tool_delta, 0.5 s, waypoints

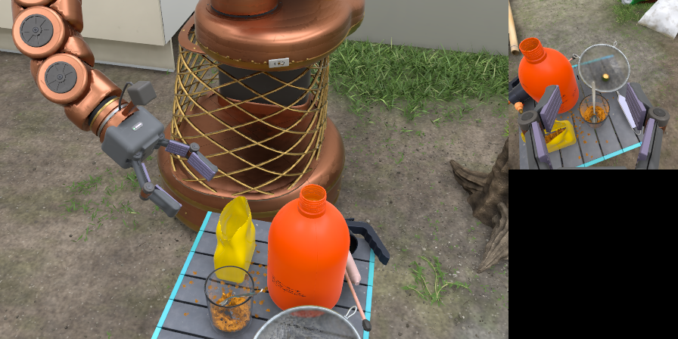R -88 461 500, 75 48 -45, -51 -1 -86, 74. Camera 1057, 0 65 76, 100 0 0

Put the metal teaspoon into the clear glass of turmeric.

R500500501500500500522
